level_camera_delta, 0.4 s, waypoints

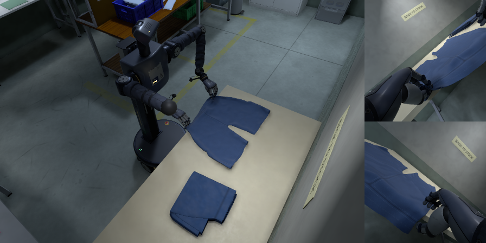R -65 1312 1072, 37 89 -27, 72 -45 -53, 48, tips 15 15 124, 21 78 125, 4 79 125, -12 79 122, -27 81 109. L 146 1325 1331, 28 87 -41, -48 50 72, 0, tips 20 -46 122, 31 -56 126, 4 -50 125, -13 -47 122, -27 -49 109. Base. Camera 2147, -5 77 64, 100 7 0

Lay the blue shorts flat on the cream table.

R506432471511489515506t500496500i500503500m500503500r500504500l500503500 Lt499476487i489519491m500506496l500500500 B500500500
